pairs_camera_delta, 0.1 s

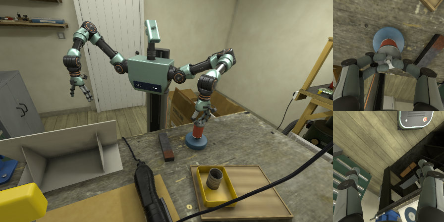R -579 -95 1031, -6 85 52, 95 20 -23, 126, tips 0 -75 146, 12 74 147, -12 74 147. L 184 64 848, -5 85 52, -84 25 -48, 7, tips 0 15 129, 12 -13 132, -12 -6 129. Base. Camera 636, 6 -85 -52

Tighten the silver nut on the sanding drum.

R: position x=+0 y=+1 z=+0 rotation rx=+0.1 ry=+0.0 rz=+0.0 | L: position x=-1 y=+2 z=+0 rotation rx=-1.4 ry=+21.3 rz=+13.1 grip=-7 thumb thumb_x=+0 thumb_y=-7 thumb_z=-4 index index_x=+0 index_y=+10 index_z=-5 middle middle_x=+0 middle_y=+4 middle_z=-1 | base forward=+0 left=+0 turn_left=+0.0
